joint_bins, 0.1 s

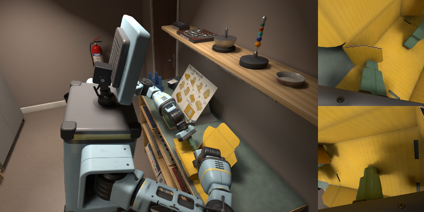R joints 88 37 -92 106 85 -56 66, 430 -56 16, 0 48 -88, -1 -88 -48, 0. L joints 88 43 -98 112 59 -34 16, 465 55 28, 33 -62 -71, -89 -46 0, 0. Torso joints 489. Base. Camera 79 -664 848, 21 81 -55, 96 -27 -3

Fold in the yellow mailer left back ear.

129 128 128 129 128 128 129 0 131 126 125 127 125 129 134 0 127 128 128 128
